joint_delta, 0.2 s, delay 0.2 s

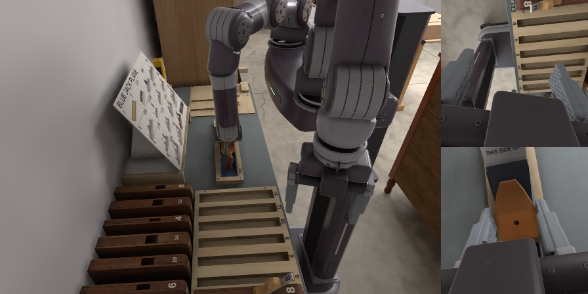R joints -50 80 1 103 137 -42 3, 275 -90 86, 0 -71 -71, -100 -1 1, 50. L joints 75 0 33 121 1 27 -1, 131 444 322, 0 -1 -100, 96 -28 1, 94. Torso joints 933. Base. Camera 296 759 716, 1 -79 -62, -100 3 -5

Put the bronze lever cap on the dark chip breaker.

R505505502496492502504490 B500500500
